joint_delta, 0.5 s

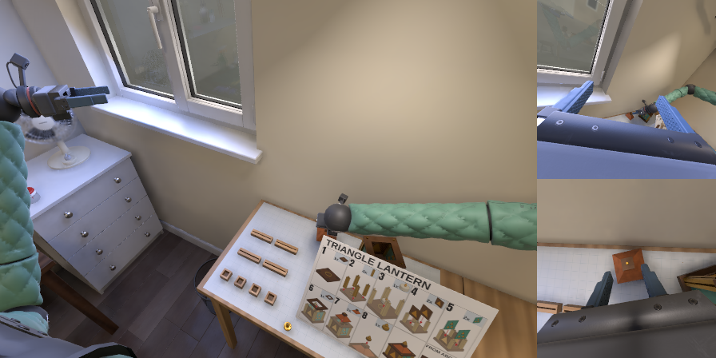R joints 76 27 -114 101 -146 60 93, 766 -13 102, 52 5 -85, 11 -99 0, 50. L joints 5 39 45 115 -72 79 -25, 586 609 607, 70 -71 -7, -69 -70 19, 110. Torso joints 903. Base. Camera 143 32 868, 70 23 -67, 31 -95 0

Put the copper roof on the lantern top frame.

R491495500487492493500500 B500500500
